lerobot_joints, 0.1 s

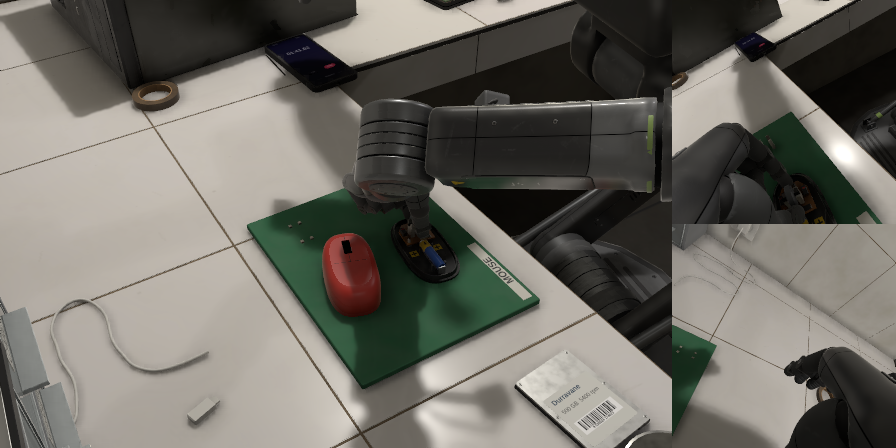R joints 119 17 -84 113 -105 97 -86, 436 20 1000, 0 0 -100, 100 0 0, 96, tips 15 -12 123, 21 106 124, 4 106 125, -13 107 122, -28 104 102. L joints 95 58 -99 94 128 -68 -56, 433 221 800, -29 -2 -96, -7 100 0, 10, tips 15 -28 124, 15 -61 126, 7 -45 63, -10 -43 56, -22 -41 51. Torso joints 190. Camera 681 812 1339, -19 -74 -65, -96 29 -4
{"right_j1.pos": 118.6, "right_j2.pos": 16.5, "right_j3.pos": -83.8, "right_j4.pos": 112.9, "right_j5.pos": -104.8, "right_j6.pos": 97.4, "right_j7.pos": -85.5, "right_grip.pos": 100, "right_thumb_x.pos": 14.9, "right_thumb_y.pos": -12.0, "right_thumb_z.pos": 123.1, "right_index_x.pos": 21.1, "right_index_y.pos": 105.6, "right_index_z.pos": 124.2, "right_middle_x.pos": 3.9, "right_middle_y.pos": 106.3, "right_middle_z.pos": 125.3, "right_ring_x.pos": -12.6, "right_ring_y.pos": 106.7, "right_ring_z.pos": 121.6, "right_little_x.pos": -28.2, "right_little_y.pos": 104.3, "right_little_z.pos": 102.2, "left_j1.pos": 95.3, "left_j2.pos": 57.7, "left_j3.pos": -99.1, "left_j4.pos": 93.8, "left_j5.pos": 127.9, "left_j6.pos": -68.3, "left_j7.pos": -55.8, "left_grip.pos": 11, "left_thumb_x.pos": 15.2, "left_thumb_y.pos": -28.0, "left_thumb_z.pos": 124.3, "left_index_x.pos": 15.4, "left_index_y.pos": -61.2, "left_index_z.pos": 125.6, "left_middle_x.pos": 6.8, "left_middle_y.pos": -45.5, "left_middle_z.pos": 63.1, "left_ring_x.pos": -10.0, "left_ring_y.pos": -42.6, "left_ring_z.pos": 56.1, "left_little_x.pos": -21.9, "left_little_y.pos": -41.3, "left_little_z.pos": 51.2, "t1.pos": 189.5}

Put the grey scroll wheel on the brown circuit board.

{"right_j1.pos": 118.6, "right_j2.pos": 16.5, "right_j3.pos": -83.8, "right_j4.pos": 112.9, "right_j5.pos": -104.7, "right_j6.pos": 97.4, "right_j7.pos": -85.5, "right_grip.pos": 100, "right_thumb_x.pos": 14.9, "right_thumb_y.pos": -12.0, "right_thumb_z.pos": 123.1, "right_index_x.pos": 21.1, "right_index_y.pos": 105.6, "right_index_z.pos": 124.3, "right_middle_x.pos": 3.9, "right_middle_y.pos": 106.3, "right_middle_z.pos": 125.3, "right_ring_x.pos": -12.6, "right_ring_y.pos": 106.7, "right_ring_z.pos": 121.6, "right_little_x.pos": -28.2, "right_little_y.pos": 104.3, "right_little_z.pos": 102.2, "left_j1.pos": 95.4, "left_j2.pos": 57.9, "left_j3.pos": -99.0, "left_j4.pos": 94.0, "left_j5.pos": 127.9, "left_j6.pos": -68.5, "left_j7.pos": -55.8, "left_grip.pos": 12, "left_thumb_x.pos": 15.3, "left_thumb_y.pos": -27.7, "left_thumb_z.pos": 124.3, "left_index_x.pos": 15.4, "left_index_y.pos": -62.4, "left_index_z.pos": 125.7, "left_middle_x.pos": 6.8, "left_middle_y.pos": -45.4, "left_middle_z.pos": 63.0, "left_ring_x.pos": -10.1, "left_ring_y.pos": -42.8, "left_ring_z.pos": 55.7, "left_little_x.pos": -21.1, "left_little_y.pos": -40.6, "left_little_z.pos": 51.3, "t1.pos": 189.4}
